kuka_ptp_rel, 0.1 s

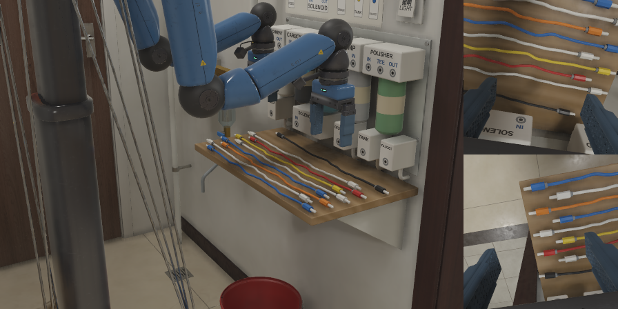R joints 10 0 115 0 -115 -10, 418 -277 180, 0 0 -100, 0 100 0, 94. L joints -11 12 100 0 -112 11, 495 130 181, 0 0 -100, 0 100 0, 94. Torso joints 805. Base. Camera -398 -1253 590, 46 82 -34, 87 -50 -2

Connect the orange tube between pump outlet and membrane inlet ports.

R: PTP_REL {A1 0.33, A2 0.27, A3 -0.54, A4 0.11, A5 0.16, A6 -0.28}
L: PTP_REL {A1 -0.26, A2 0.32, A3 -0.54, A4 -0.11, A5 0.10, A6 0.22}
